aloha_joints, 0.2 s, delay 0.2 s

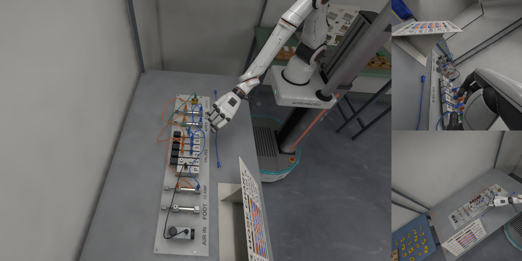R joints -33 27 127 -10 -45 -1, 556 400 112, 48 19 -85, 35 85 39, 26, tips 24 33 154, 24 99 156, 9 62 105, -14 57 94, -30 55 84. Torso joints 558. Base. Camera 666 1008 903, -2 -60 -80, -100 -4 6
[-0.582, 0.475, 2.218, -0.172, -0.790, -0.012, 0.19, 0.024, 0.033, 0.154, 0.024, 0.099, 0.156, 0.009, 0.062, 0.105, -0.014, 0.057, 0.094, -0.030, 0.055, 0.084, 0.558, 0.000, 0.000, 0.000]

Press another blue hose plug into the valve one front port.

[-0.722, 0.538, 2.114, 0.054, -0.623, 0.287, 0.19, 0.024, 0.033, 0.154, 0.024, 0.099, 0.156, 0.009, 0.062, 0.105, -0.014, 0.057, 0.093, -0.030, 0.055, 0.084, 0.558, 0.000, 0.000, 0.000]
